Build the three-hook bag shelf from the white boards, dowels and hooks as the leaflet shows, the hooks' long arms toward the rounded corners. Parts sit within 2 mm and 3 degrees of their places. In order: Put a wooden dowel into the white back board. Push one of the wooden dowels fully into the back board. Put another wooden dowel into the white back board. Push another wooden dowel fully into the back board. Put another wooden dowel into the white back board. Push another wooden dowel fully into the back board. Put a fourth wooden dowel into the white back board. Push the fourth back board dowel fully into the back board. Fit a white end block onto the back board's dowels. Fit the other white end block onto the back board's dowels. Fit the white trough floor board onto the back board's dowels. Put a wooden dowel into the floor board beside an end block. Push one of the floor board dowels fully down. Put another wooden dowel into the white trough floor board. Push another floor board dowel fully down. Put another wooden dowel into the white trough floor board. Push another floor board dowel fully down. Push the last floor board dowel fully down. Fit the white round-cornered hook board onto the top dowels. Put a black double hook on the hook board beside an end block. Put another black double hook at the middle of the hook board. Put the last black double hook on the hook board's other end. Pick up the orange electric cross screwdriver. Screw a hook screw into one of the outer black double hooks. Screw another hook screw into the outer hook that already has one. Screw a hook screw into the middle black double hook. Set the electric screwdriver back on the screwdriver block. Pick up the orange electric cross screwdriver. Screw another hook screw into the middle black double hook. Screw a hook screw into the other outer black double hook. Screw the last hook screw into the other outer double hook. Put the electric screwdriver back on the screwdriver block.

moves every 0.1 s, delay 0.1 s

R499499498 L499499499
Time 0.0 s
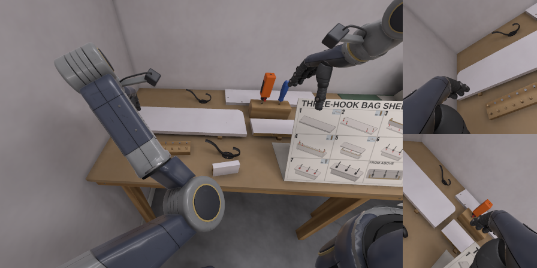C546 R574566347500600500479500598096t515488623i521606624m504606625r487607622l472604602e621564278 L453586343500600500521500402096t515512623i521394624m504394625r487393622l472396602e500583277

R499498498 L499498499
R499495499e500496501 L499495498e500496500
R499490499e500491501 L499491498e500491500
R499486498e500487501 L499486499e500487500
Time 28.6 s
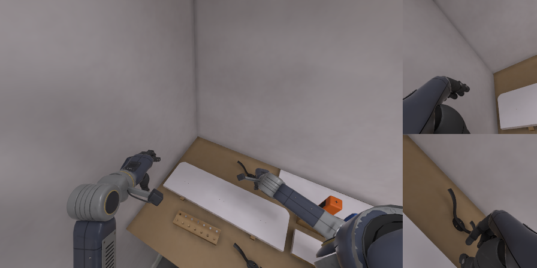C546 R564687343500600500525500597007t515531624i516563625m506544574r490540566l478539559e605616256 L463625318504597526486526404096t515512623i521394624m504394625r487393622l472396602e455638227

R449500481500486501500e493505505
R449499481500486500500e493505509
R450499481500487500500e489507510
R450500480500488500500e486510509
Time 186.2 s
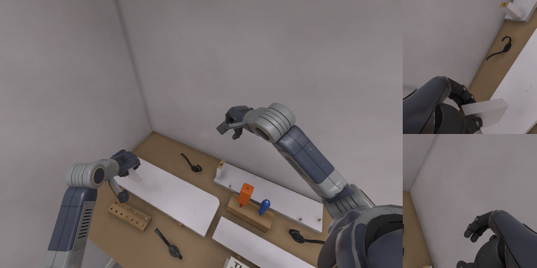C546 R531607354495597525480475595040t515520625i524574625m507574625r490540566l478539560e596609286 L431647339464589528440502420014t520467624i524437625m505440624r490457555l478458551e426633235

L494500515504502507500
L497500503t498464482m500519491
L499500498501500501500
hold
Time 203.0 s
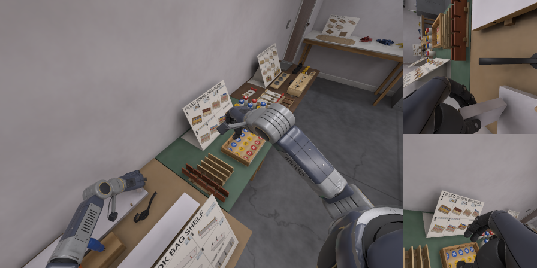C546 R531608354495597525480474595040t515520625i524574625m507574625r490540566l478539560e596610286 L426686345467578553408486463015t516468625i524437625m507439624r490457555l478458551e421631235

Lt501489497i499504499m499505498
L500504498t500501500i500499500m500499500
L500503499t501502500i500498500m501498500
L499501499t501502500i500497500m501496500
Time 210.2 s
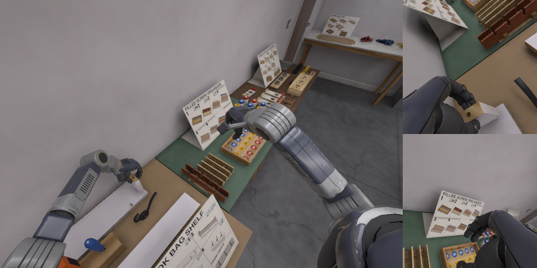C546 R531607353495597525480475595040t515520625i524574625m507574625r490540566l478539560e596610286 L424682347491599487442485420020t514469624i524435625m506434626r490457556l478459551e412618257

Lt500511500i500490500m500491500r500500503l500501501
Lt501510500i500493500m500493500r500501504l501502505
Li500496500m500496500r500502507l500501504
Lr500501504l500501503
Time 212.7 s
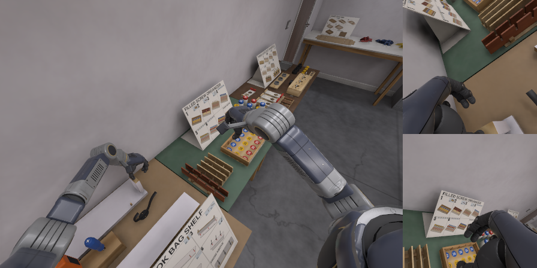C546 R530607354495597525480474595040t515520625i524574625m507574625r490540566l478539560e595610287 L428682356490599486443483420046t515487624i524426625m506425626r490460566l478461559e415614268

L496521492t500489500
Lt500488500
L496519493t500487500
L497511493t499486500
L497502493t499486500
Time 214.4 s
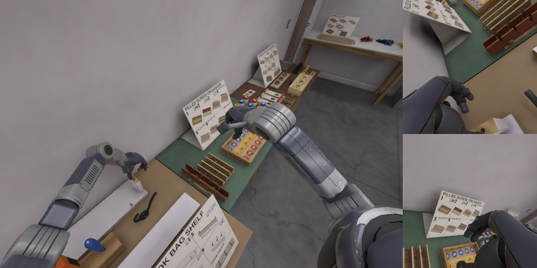C546 R531607353495597525480475595040t515520625i524574625m507574625r490540566l478539560e596609286 L428678353491599487442485420050t514493626i521412627m505444611r490460566l478461559e413615263

Lt500510497
Lt500504499m500500492
hold
hold
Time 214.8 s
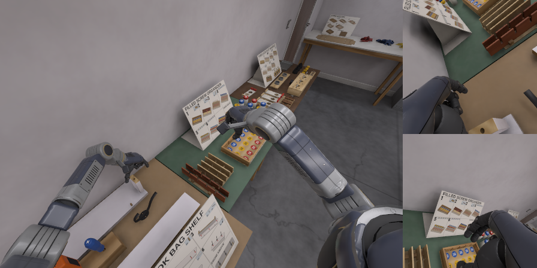C546 R531607353495597525480475595040t515520625i524574625m507574625r490540566l478539560e596609286 L428678353491599487442485420071t515512623i515395624m506456575r490460566l478461559e413615263

hold
Rt500497500i499504501m499497498
Rt500488501i497514502m498483489
Rt500477500i495524500m498472471
Rt500473498i494525498m500476461
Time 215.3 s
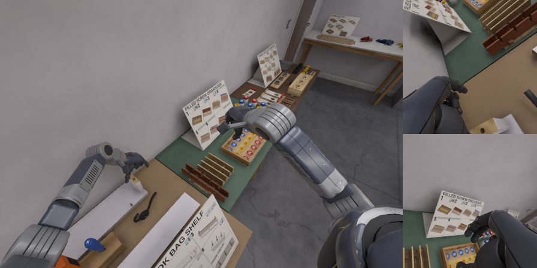C546 R531607353495597525480475595043t515516625i523579627m506569622r490540566l478539560e596609286 L428678353491599487442485420072t515512623i515395624m506456574r490460566l478461559e413615263

Rt501479497i494518496m501486466
Ri498509498m501496478
Ri498502499m501498492
Rm500500495
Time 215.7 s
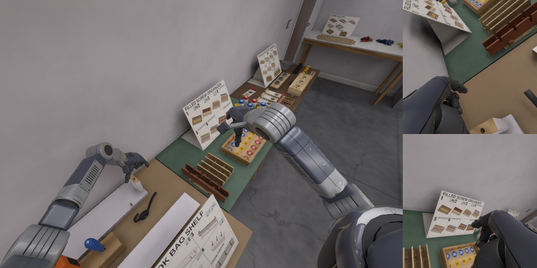C546 R531607353495597525480475595070t515489623i516604625m506544580r490540566l478539560e596609286 L428678353491599487442485420072t515512623i515395624m506456574r490460566l478461559e413615263

Rm500500497
hold
hold
L500489496502497500500
L500477492504493499500
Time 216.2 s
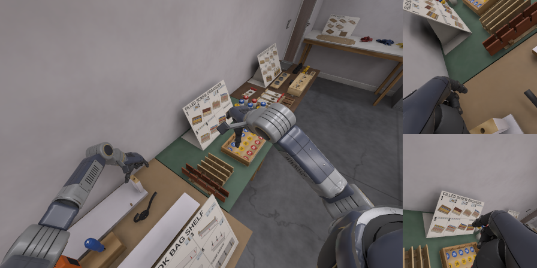C546 R531607353495597525480475595072t516488623i515606624m506543574r490540566l478539560e596610286 L428678353491599487442485420072t515512623i515395624m506456574r490460566l478461559e413615263

L499465487506488499500
L499457484507485499500
L499452483508484498500
L499451484508484498500
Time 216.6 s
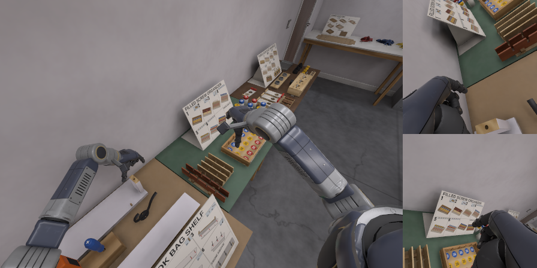C546 R531607353495597525480475595072t516488623i515606624m506543574r490540566l478539560e596610286 L428664348494600495456493410072t515512623i515395624m506456574r490460566l478461559e411620252

L499451484508484498500e500506483
L499451484508484498500
L499451483507484498500
L500451483507484498500
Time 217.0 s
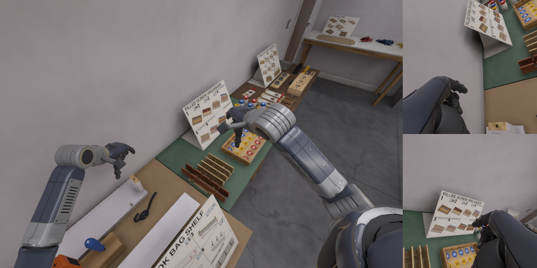C546 R531607354495597525480475595072t516488623i515606624m506543574r490540566l478539560e596610286 L427643342497600507479506402072t515512623i515395624m506456574r490460566l478461559e412624243

L500450484508483498500
L500451484508484499500
L500455485507485499500e493493510
L500461487506487499500
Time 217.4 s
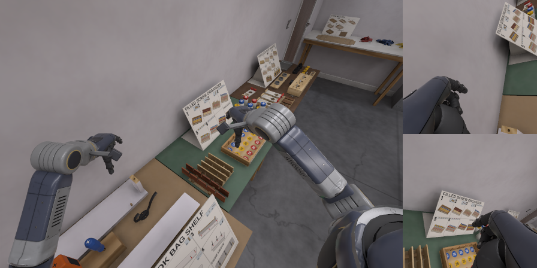C546 R531607354495597525480475595072t516488623i515606624m506543574r490540566l478539560e596610286 L427621336496598519504519402072t515512623i515395624m506456574r490460566l478461559e413625243

L500471491504491499500
L500482494503494499500
L500492496
hold
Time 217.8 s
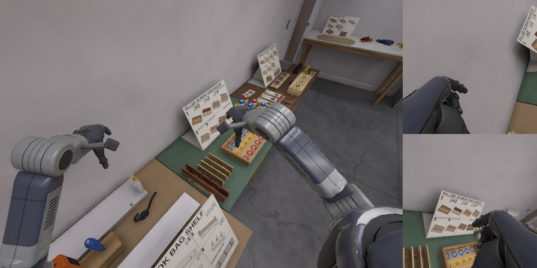C546 R531607354495597525480475595072t516488623i515606624m506543574r490540566l478539560e596610286 L427608332495597525520526405072t515512623i515395624m506456574r490460566l478461559e410622247

L500499499
hold
hold
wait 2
B500500503
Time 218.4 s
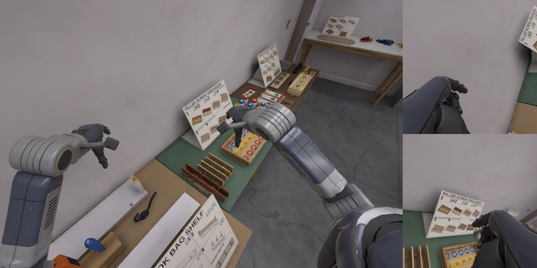C546 R531607354495597525480475595072t516488623i515606624m506543574r490540566l478539560e596610286 L427607332494597525520526405072t515512623i515395624m506456574r490460566l478461559e410622247

B500500512
B500500525
B500500537
B500500547
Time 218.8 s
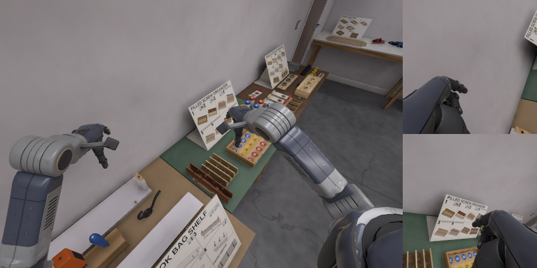C546 R531607354495597525480475595072t516488623i515606624m506543574r490540566l478539560e597610285 L427607332494597525520526405072t515512623i515395624m506456574r490460566l478461559e410622249

B500500556
B500501564
B500501570
B500500574
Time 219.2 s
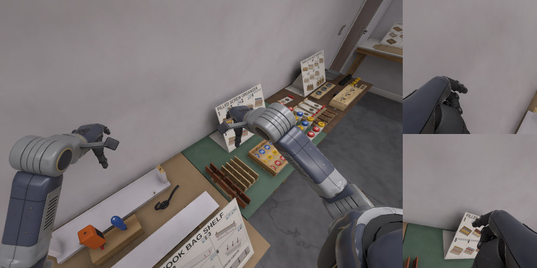C546 R531607354495597525480475595072t516488623i515606624m506543574r490540566l478539560e598610283 L427607332494597525520526405072t515512623i515395624m506456574r490460566l478461559e411622250

B500500576
B500501577
B500501575
B500500570
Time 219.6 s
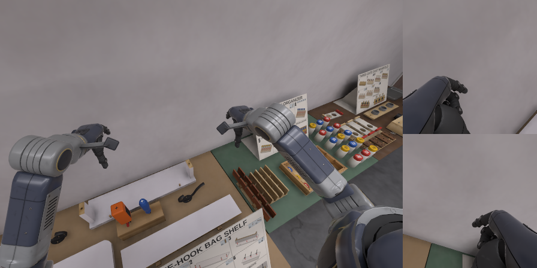C546 R531607354495597525480475595072t516488623i515606624m506543574r490540566l478539560e598609283 L427607332494597525520526405072t515512623i515395624m506456574r490460566l478461559e411622250

B500500564
B500500556
B499500547
B499500536
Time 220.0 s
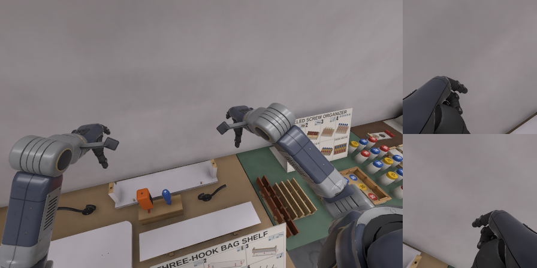C546 R531607354495597525480475595072t516488623i515606624m506543574r490540566l478539560e598609284 L427607332495597525520526405072t515512623i515395624m506456574r490460566l478461559e411622249

B500501525
B501500513
hold
hold
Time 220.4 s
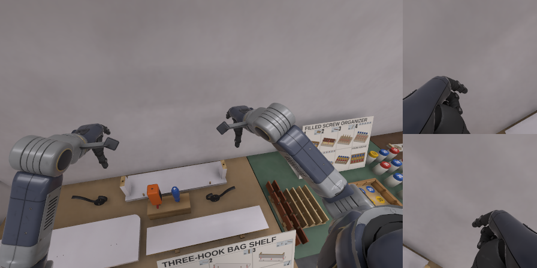C546 R531607354495597525480475595072t516488623i515606624m506543574r490540566l478539560e597610286 L427607332495597525520526405072t515512623i515395624m506456574r490460566l478461559e411622247

hold
hold
hold
hold
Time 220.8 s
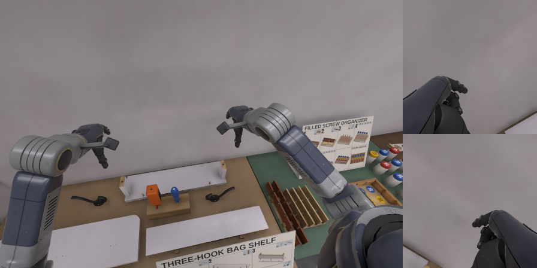C546 R531607354495597525480475595072t516488623i515606624m506543574r490540566l478539560e596609286 L427607332494597525520526405072t515512623i515395624m506456574r490460566l478461559e410622247

hold
hold
hold
hold
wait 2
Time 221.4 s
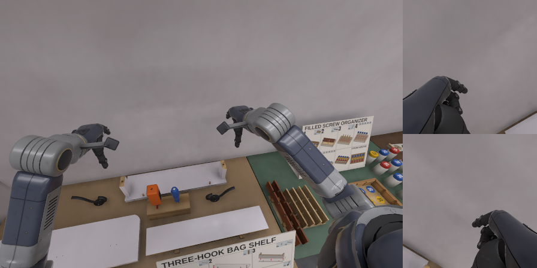C546 R531607354495597525480475595072t516488623i515606624m506543574r490540566l478539560e596610286 L427607332494597525520526405072t515512623i515395624m506456574r490460566l478461559e410622247

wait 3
Re497503500
Re488511499
Re480518498
Re476520497
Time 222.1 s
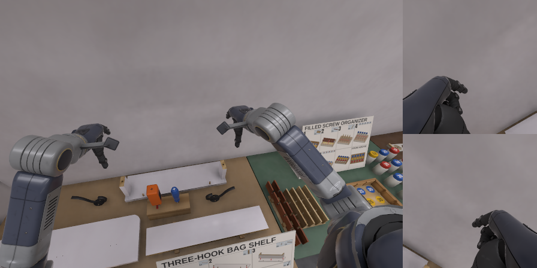C546 R531607354495597525480474595072t516488623i515606624m506543574r490540566l478539560e594612286 L427607332494597525520526405072t515512623i515395624m506456574r490460566l478461559e410622247

Re477518497
hold
hold
hold
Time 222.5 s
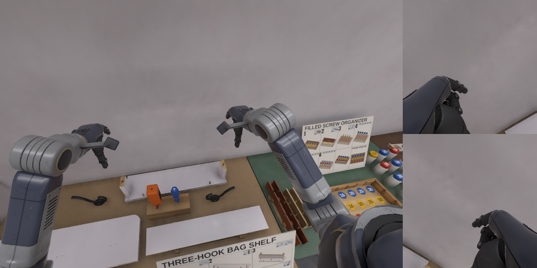C546 R531607354495597525480475595072t516488623i515606624m506543574r490540566l478539560e586619284 L427607332494597525520526405072t515512623i515395624m506456574r490460566l478461559e411622247

hold
hold
R507499493500498500500t500506502i500494502 L504499492501506500500t500498501i500505502
R515499487501496500500t500516502i500484502 L508499486501512500500t500489502i500517502
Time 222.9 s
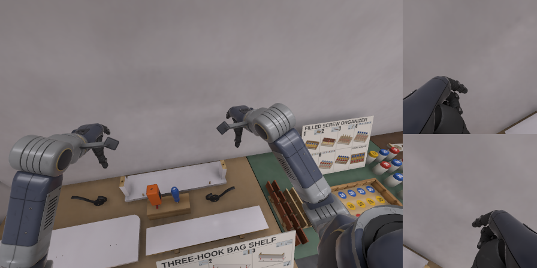C546 R531607354495597525480475595072t516488623i515606624m506543574r490540566l478539560e586618284 L427607332494597525520526405072t515512623i515395624m506456574r490460566l478461559e410622247

R524499480501493501500t500516501i500484501 L511499481502516499500t500488501
R530499476500492501500i500489500 L513499479502518499500t500487501i500512500
R533499474500492501500t499507499i499498499 L513500479502518499500i500502499
R533500474500491501500t499501500i499499500 L513500480502518499500i500503500
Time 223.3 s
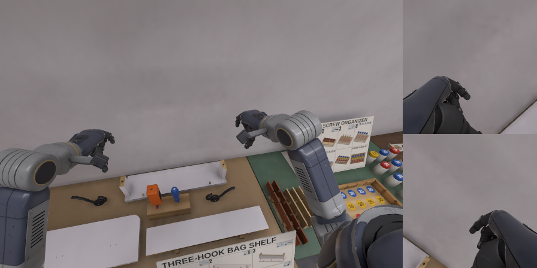C546 R540607346492596525472474592047t516504625i515589625m506543574r490540566l478539560e589623273 L432607325501596528498528404052t515501625i515412626m506456574r490460566l478461559e412625240

R533501474501491501500t500508500i500492500m500500499r500500499l501500499 L512500481501518499500t500497498
R533501474501491500500t500502500i500497500m500501500r500501500l501500500 L512500481501518499500t500502500i500505500
R533503474500490500500t501508500i501493500m500500499r500500499l500500499 L512500481502519499500t500487500i501517499m500500498r500500498l501500499
R531507475500489500500t500498500i500502500m500500501r500500501l500500501 L512500480502519499500t500499500i500501500m501500500r500500501l501500500
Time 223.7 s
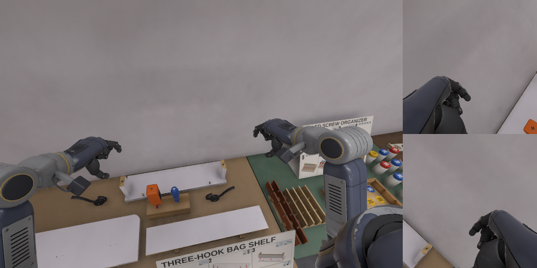C546 R555607336487596525460472587039t515510624i515583625m506543574r490540565l479539559e588628258 L438607317510595529473531409045t515495625i515415626m506456574r490460566l478461559e415628234

R526518479500489501500 L512500480501518499500t500486499i500510499m500500499r500500499l500500499
R520529485500488501500 L512501481501518499500t500503499i499490500m500500501r500500501l500500501e499500493
R512537491500488501500 L511504483501518499500
R506540495501489500500 L510508484501518499500t500506500
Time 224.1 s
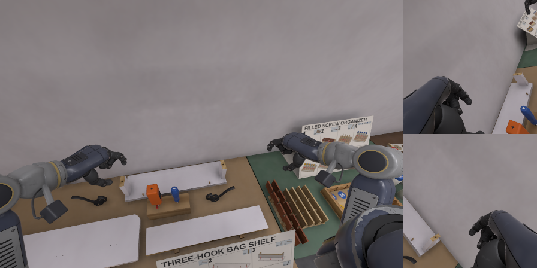C546 R566615327482595524446470579041t515508624i515585625m506543575r490540566l479539560e581632249 L443607310519594528449534421031t515486625i515424625m506456573r490460565l479461559e416629231

R503541497501490500500e469509495 L509515486501517499500
R502542498500490500500e473506498 L507523487501514500500
R501542499500490500500e478504500 L506535490501508500500
R501541499501491500500 L505546492
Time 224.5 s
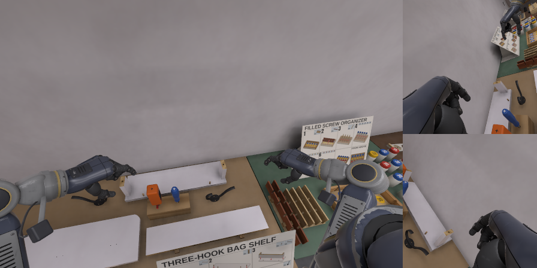C546 R568633326477595522435468569041t515508624i515585625m506543575r490540566l479539560e568636245 L448614303526593524431536436042t515492624i515415625m506456574r490460566l479461560e422632227

R501541499501491500500 L503551495
R502541499501491500500 L501552498
R500541499501491500500 L500553499
R500541499501491500500 L500553499
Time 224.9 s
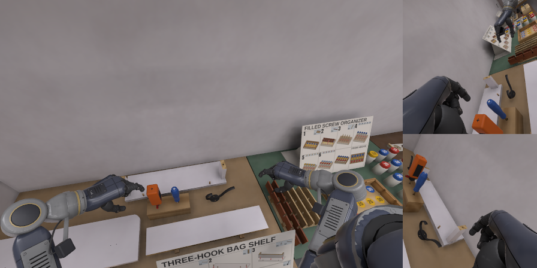C546 R568652326473594519426467559041t515508624i515585625m506543575r490540566l479539560e563637245 L449636302527593524430537438042t515492625i515415625m506456574r490460566l479461560e447638221

R500541499501491500500 L500553499
R500540499501491500500 L499553498
R500540499500490500500 L499553498
R500540499500491501500 L500552499e512498502
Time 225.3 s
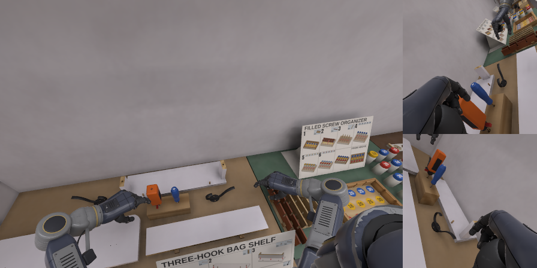C546 R568670326470594517419466547041t515508624i515585625m506543575r490540566l479539560e564637246 L449660302527593524430536438042t515492625i515415625m506456574r490460566l479461560e463637220

R501539500501492501500 L500552499
R501537500501492500500 L499551499
R500530499501493500500 L498546499
R499522499501495500500 L499538499
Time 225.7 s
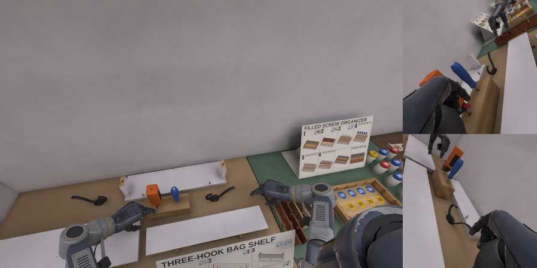C546 R568688326467593513414464535041t515508624i515585625m506543575r490540566l479539560e572635250 L449683302527593524430536438042t515492625i515415625m506456574r490460566l479461560e465636221

R499515499501497500500 L499525498
R499509498500498500500 L499515498
R500504498
L500501499
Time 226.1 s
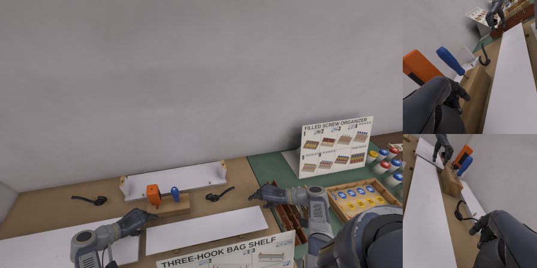C546 R568695326465593511412464530041t515508624i515585625m506543575r490540566l479539560e575634253 L449695301527593524430536438042t515492625i515415625m506456574r490460566l479461560e462637221

hold
hold
R500499499
hold
L499500499
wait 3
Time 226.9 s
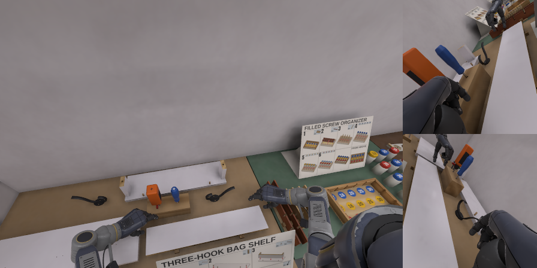C546 R568696326466593511412464530041t515508624i515585625m506543575r490540566l479539560e576634253 L449696302527593524430536438042t515492625i515415625m506456574r490460566l479461560e461637221

R498507499e505499501 L499507499
R498515499 L498514500
R499516499 L499516500
R498513500 L500514499
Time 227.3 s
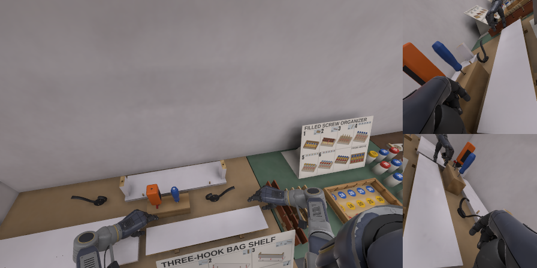C546 R567700326466593511412464530041t515508624i515585625m506543575r490540566l479539560e577633254 L449700302527593524430536438042t515492625i515415625m506456574r490460566l479461560e459637221

R496508499 L503509499
R494503497 L506503500
R493500497 L507500500
R493499497 L507499500
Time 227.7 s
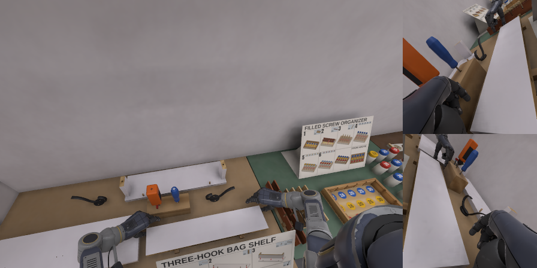C546 R566703325466593511412464530042t515507624i515585625m506543575r490540566l479539560e577633255 L450703302527593524430536438043t515493624i515415625m506456574r490460566l479461560e458637220

R494500498 L505500500t501498500
Rt502504500 Lt502495500
L502500499
Rt503507501 Lt503493500
R498498498 L502498499t504492500
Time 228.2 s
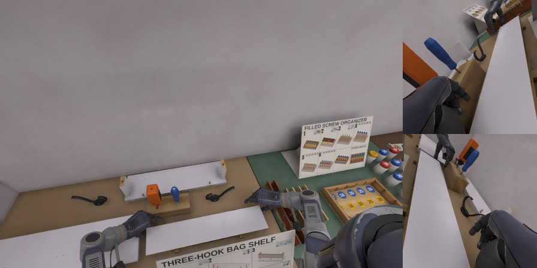C546 R564703326466593511412464530045t513504624i515585625m506543575r490540566l479539560e576634254 L451703302526594524430535438046t512496624i515415625m506456574r490460566l479461560e459637220

R498490498502500501500t504508501 L502491499502500499500t505491501
R498482497503499501500t504509500 L502482498503500500500t505490501
R498477497503500501500 L502477497503500500500t505489501
R498476497504500501500t505511500 L502476497504500500500t505489500e519496503
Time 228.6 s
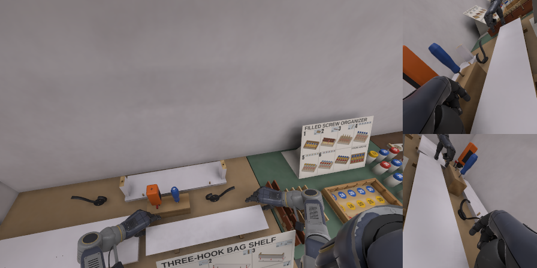C546 R565698325466593514411463528045t513504624i515585625m506543575r490540566l479539560e574635252 L451698302525593526429536439045t514496624i515415625m506456574r490460566l479461560e462637220

R498476497504500501500t505511500 L502476498504500500500t505488500
R497476497503500502500t505512500 L503476499503500500500
R497476497503500502500t505512500 L503476498503500499500t504488500
R497476497503499502500t505513500 L503476498504500499500
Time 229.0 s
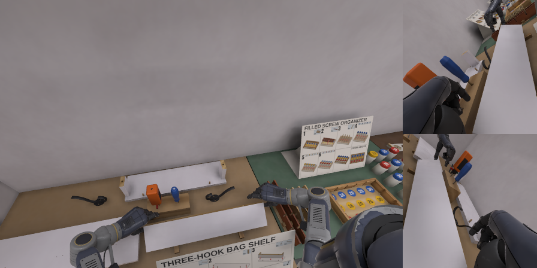C546 R565688325465592519412461527045t514505624i515585625m506543575r490540566l479539560e570636249 L451688302524592531429538441044t514495624i515415625m506456574r490460566l479461560e469635221

R497476497503500502500 L503476498504500499500t505487500
R497476497503500501500t505514500 L503475498504500500500
R496477497502500501500t505514500 L503477498t505486500
R496479498t505515500 L504480499
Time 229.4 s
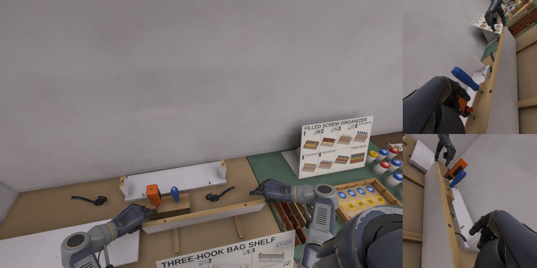C546 R565678325464590524412459524041t515508624i515585625m506543575r490540566l479539560e567637247 L451678302523590536429541443041t515491624i515415625m506456574r490460566l479461560e473634221

R498488499t502504500 L501488499500500499500t502496500
Rt498493500 Lt497507500
R500499499t496490500 Lt496510500
Rt497492500
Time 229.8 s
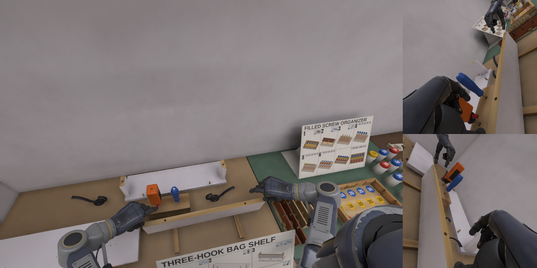C546 R564674325464590524413458525035t518514624i515585625m506543575r490540566l479539560e566637247 L452674302524590536429542443035t517486624i515415625m506456574r490460566l479461560e474634221

hold
hold
Lt500501500
hold
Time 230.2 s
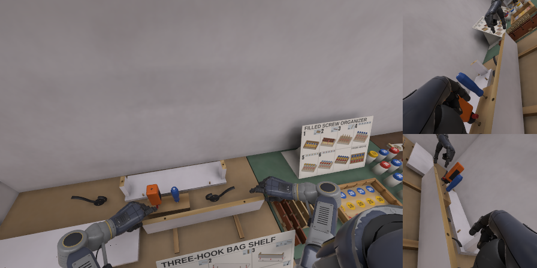C546 R564674325463590524413458525041t515509624i515585625m506543575r490540566l479539560e566637247 L452674302524590536429542443041t515491624i515415625m506456574r490460566l479461560e474634221

R498494500 L499494500
R497485501 L497485502e497501503
R495476503 L495476503
R494469504e506499500 L494469504
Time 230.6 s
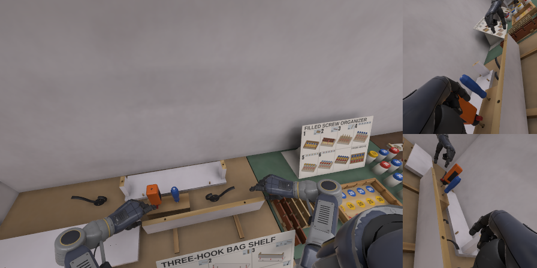C546 R563670325463590524413458525041t515509624i515585625m506543575r490540566l479539560e566637247 L451670303524590536429542443042t515492624i515415625m506456574r490460566l479461560e474634221

R493465504 L494466505
R494464504 L493465505
R493464504 L493465504
R493464504 L493464505
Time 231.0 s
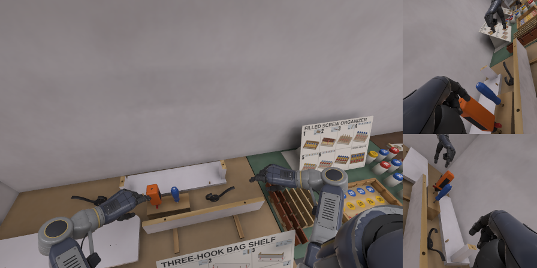C546 R561655328464590524412458525041t515509624i515585625m506543575r490540566l479539560e569636248 L448655305524590536429542443042t515492624i515415625m506456574r490460566l479461560e467636221

R493464504 L493464505501501499500
R494464504 L493465505
R494464505 L494465505
R493464505e518493509 L494465505
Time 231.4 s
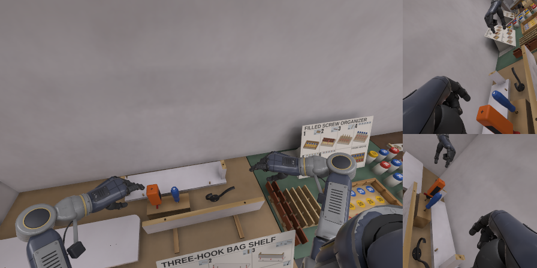C546 R558639330464590523412459525041t515509624i515585625m506543575r490540566l479539560e574635251 L446639308525590536429542444042t515492624i515415625m506456574r490460566l479461560e452638221

R493464504e519492510 L494465505e454495504
R493465504501501500500e518492512 L493465505
R492465506 L491466506
R491465507 L490466508
